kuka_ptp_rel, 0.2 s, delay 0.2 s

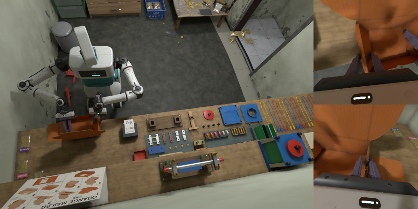R joints 79 61 -88 128 -150 66 75, 561 -216 794, 81 7 -58, 8 -100 0, 23. L joints 97 23 -88 101 -96 79 82, 488 3 804, 27 -20 -94, 2 -98 21, 40. Torso joints 166. Base. Camera 969 289 2326, -37 13 -92, 10 99 10

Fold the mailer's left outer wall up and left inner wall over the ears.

R: PTP_REL {A1 0.01, A2 -0.10, A3 -0.01, A4 -0.05, A5 0.00, A6 0.06, A7 -0.01}
R: GRIP(25.6)
L: PTP_REL {A1 0.81, A2 -2.72, A3 -1.70, A4 -1.02, A5 -0.42, A6 3.05, A7 2.02}
L: GRIP(26.0)
